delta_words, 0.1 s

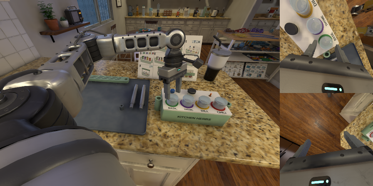R 466 98 -79, 0 100 0, -69 0 72, 110. L 140 298 356, 14 97 -18, -79 0 -62, 60. Base. Head 46 40. Camera 438, 0 64 77, 100 0 0

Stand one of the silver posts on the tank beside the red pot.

R right 0 L left 17 up 14 away 16 tipnear 2 cw 4 tipright 1 close 4 B500500500
